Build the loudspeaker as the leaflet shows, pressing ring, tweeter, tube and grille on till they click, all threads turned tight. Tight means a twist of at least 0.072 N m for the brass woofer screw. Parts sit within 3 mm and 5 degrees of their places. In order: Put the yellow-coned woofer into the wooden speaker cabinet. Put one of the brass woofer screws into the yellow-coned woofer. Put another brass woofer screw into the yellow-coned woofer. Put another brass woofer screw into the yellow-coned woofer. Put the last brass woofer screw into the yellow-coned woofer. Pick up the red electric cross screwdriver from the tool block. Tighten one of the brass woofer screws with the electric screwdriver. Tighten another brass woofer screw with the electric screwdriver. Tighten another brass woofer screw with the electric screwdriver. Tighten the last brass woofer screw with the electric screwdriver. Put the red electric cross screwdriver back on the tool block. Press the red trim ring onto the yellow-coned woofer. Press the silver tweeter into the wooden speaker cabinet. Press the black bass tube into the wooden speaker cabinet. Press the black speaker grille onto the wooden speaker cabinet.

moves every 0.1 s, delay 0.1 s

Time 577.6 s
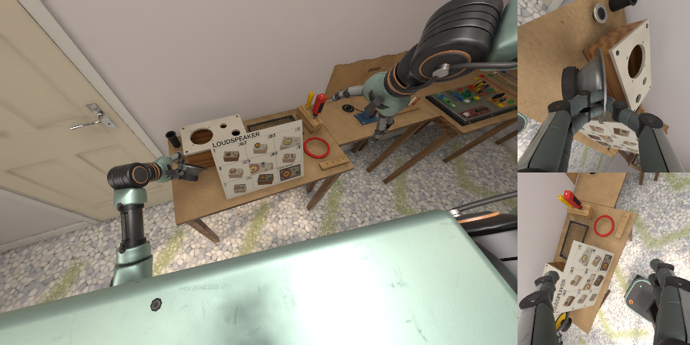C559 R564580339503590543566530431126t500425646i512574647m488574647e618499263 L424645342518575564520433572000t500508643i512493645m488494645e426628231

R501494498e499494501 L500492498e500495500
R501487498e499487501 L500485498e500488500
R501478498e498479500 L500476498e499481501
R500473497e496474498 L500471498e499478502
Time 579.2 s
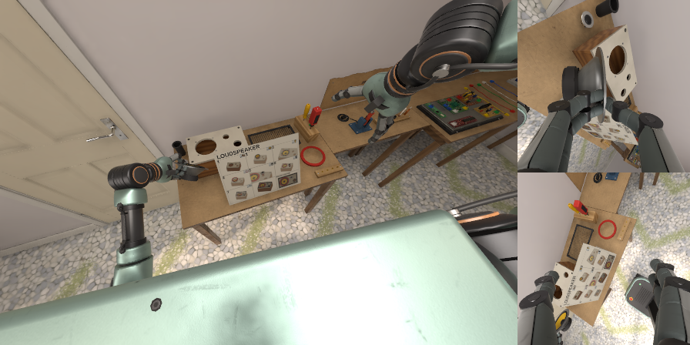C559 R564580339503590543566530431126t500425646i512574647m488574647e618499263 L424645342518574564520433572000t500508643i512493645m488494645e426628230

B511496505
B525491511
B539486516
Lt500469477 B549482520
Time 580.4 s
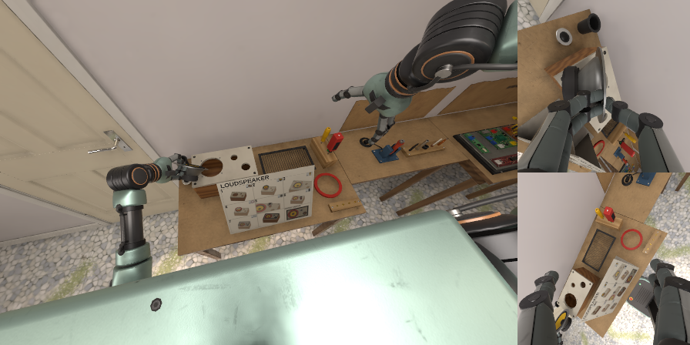C560 R564580337503590543566530431126t500425646i512574647m488574647e619499260 L424645341518575564520433572000t500507643i512493645m488494645e426628227

hold
hold
hold
hold
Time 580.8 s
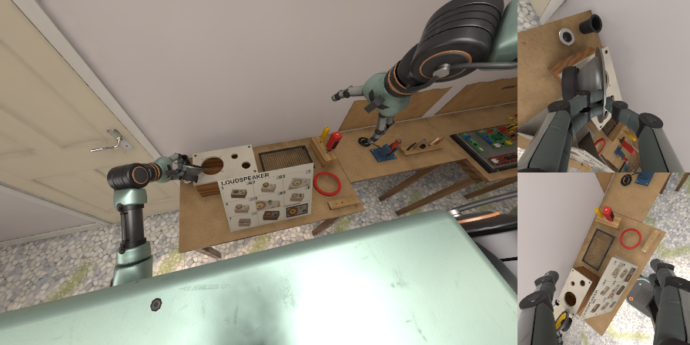C559 R564580339504590543566530431126t500425646i512574647m488574647e618498265 L424645343518574564520433572000t500507643i512493645m488494645e426628232

hold
hold
Lt500469476i500522488m500520490
hold
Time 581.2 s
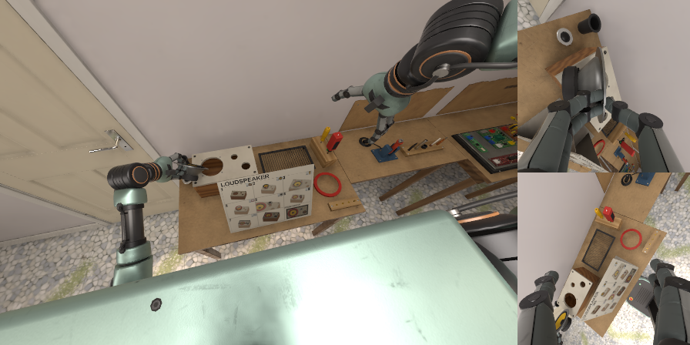C559 R564580338503590543566530431126t500425646i512574647m488574647e618499263 L424645342518574564520433572000t500507643i512493645m488493645e426628230

L503497504501502500500
L508497514501506500500
L516497525501513500500
L522499534501519500500
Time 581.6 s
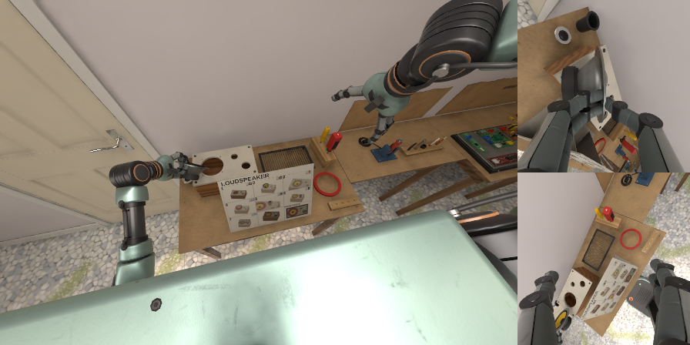C559 R564580339504590543566530431126t500425646i512574647m488574647e618498264 L426645346521574563524433570000t500507643i512493645m488493645e428627237

L526499540501523500500
L527499541501522500500
L522502532501516500500
L514508519501510500500
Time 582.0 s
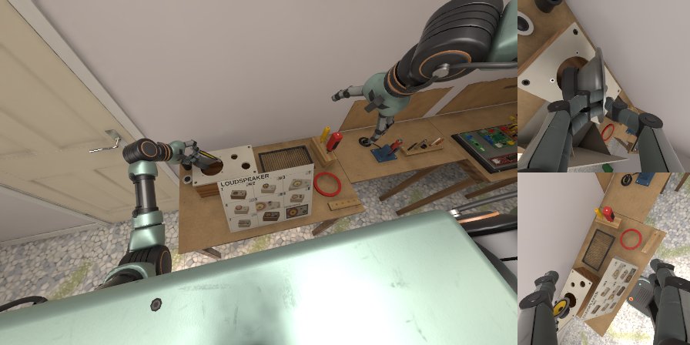C559 R564580339503590543566530431126t500425646i512574647m488574647e618499263 L437646363539574554544433560000t500507643i512493645m488493645e432621257

L506509507
L501503500501501500500
hold
hold
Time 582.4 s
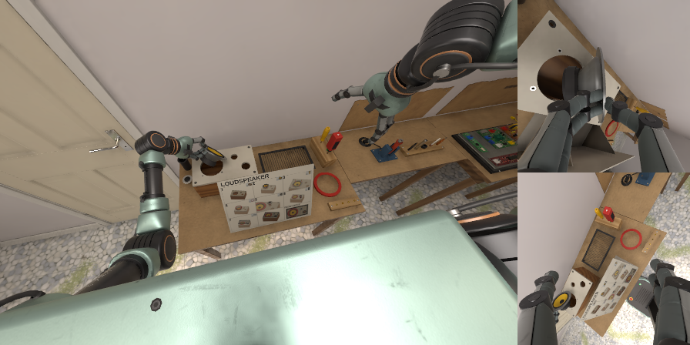C559 R564580338503590543566530431126t500425646i512574647m488574647e618499263 L440650367543574552548433557000t500507643i512493645m488493645e432620260

hold
L499497498
hold
hold
